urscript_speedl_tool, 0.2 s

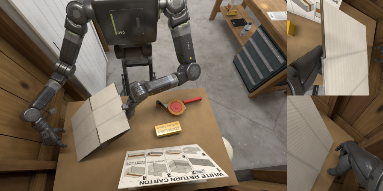R -496 797 137, 16 98 6, 38 -1 -93, 50, tips 15 2 124, 15 91 125, 6 44 74, -10 40 66, -22 39 59. L -186 733 260, -85 51 16, -30 -71 64, 49, tips 16 -3 124, 15 -91 125, 6 -44 74, -10 -40 66, -22 -39 60. Base. Camera 874, -4 89 45, 100 4 0

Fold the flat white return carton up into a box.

speedl(in_tool([0.000, 0.002, 0.009, 0.00, 0.00, 0.00]), a=5) # right
rq_move(122) # right
set_thumb([0.000, 0.000, 0.000]) # right
set_index([0.000, 0.000, 0.000]) # right
set_middle([0.000, 0.000, 0.000]) # right
set_ring([0.000, 0.000, 0.000]) # right
set_little([0.000, 0.000, 0.000]) # right
speedl(in_tool([0.000, 0.003, -0.004, 0.02, -0.01, 0.05]), a=5) # left
rq_move(124) # left
set_thumb([0.005, -0.003, 0.000]) # left
set_index([0.000, 0.000, 0.000]) # left
set_middle([0.000, 0.000, 0.000]) # left
set_ring([0.000, 0.000, 0.000]) # left
set_little([0.000, 0.000, 0.000]) # left
set_base([0.000, 0.000, 0.00])
